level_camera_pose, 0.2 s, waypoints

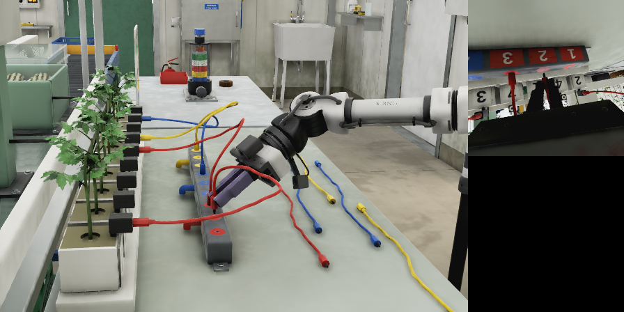R -20 355 935, -72 58 -38, 46 0 -89, 11. Base. Camera 432, 0 29 96, 100 -2 0
R495589484428558462546500411011 B500500500

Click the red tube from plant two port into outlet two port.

R495590484428558462546500411000
